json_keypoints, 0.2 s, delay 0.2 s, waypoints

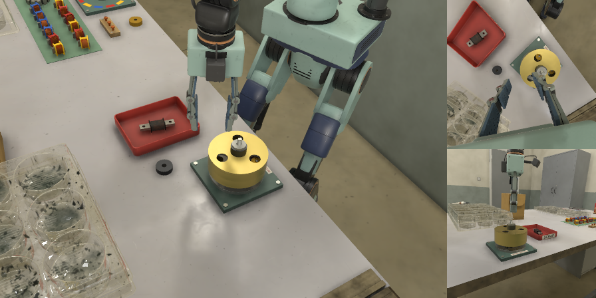R 541 61 163, 0 0 -100, -62 78 0, 55. Base. Camera 1084 451 755, -59 -39 -71, -59 80 5
{"arm": {"points": [540.4, 60.8, 282.6, 563.9, 31.5, 162.7, 517.5, 89.9, 162.6]}, "base": [0.0, 0.0, 0.000]}

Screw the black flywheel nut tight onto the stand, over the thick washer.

{"arm": {"points": [578.2, -1.4, 225.5, 614.4, -10.1, 105.5, 541.7, 6.9, 105.5]}, "base": [-0.1, 0.5, 0.000]}
